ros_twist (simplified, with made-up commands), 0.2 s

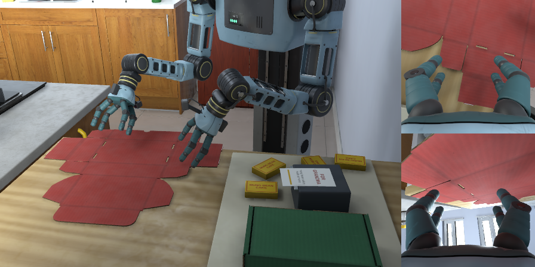R 544 -190 52, 68 22 -70, -21 97 9, 100, tips 18 -58 131, 19 58 132, -19 58 132, -19 -58 131. L 493 99 52, 38 -41 -83, -67 -74 7, 90, tips 19 53 131, 19 -53 131, -19 -55 132, -19 55 132. Base. Camera 1214 876 616, -63 -64 -44, -70 72 -3

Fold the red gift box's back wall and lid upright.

right_twist: {linear: {x: -0.119, y: 0.180, z: 0.001}, angular: {x: -0.10, y: 0.22, z: -0.23}}
right_gripper: {position: 0.106}
right_thumb: {thumb_x: 0.000, thumb_y: 0.000, thumb_z: 0.000}
right_index: {index_x: 0.000, index_y: 0.000, index_z: 0.000}
right_middle: {middle_x: 0.000, middle_y: 0.000, middle_z: 0.000}
right_ring: {ring_x: 0.000, ring_y: 0.000, ring_z: 0.000}
left_twist: {linear: {x: 0.087, y: 0.122, z: 0.009}, angular: {x: -0.18, y: -0.27, z: -0.12}}
left_gripper: {position: 0.069}
left_thumb: {thumb_x: 0.000, thumb_y: -0.041, thumb_z: -0.001}
left_index: {index_x: 0.000, index_y: 0.037, index_z: 0.000}
left_middle: {middle_x: 0.000, middle_y: 0.038, middle_z: -0.001}
left_ring: {ring_x: 0.000, ring_y: -0.033, ring_z: -0.001}
cmd_vel: {linear: {x: 0.000, y: 0.000}, angular: {z: 0.00}}
